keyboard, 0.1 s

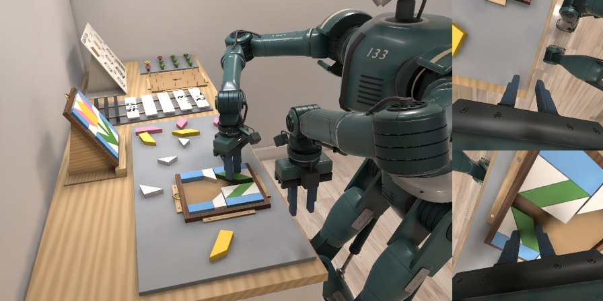R -13 599 998, 0 100 1, -54 1 -84, 30. L 136 551 750, -1 100 -1, 97 1 24, 30. Base. Camera 645, -3 47 88, 100 6 0

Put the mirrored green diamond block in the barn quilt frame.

R> z13
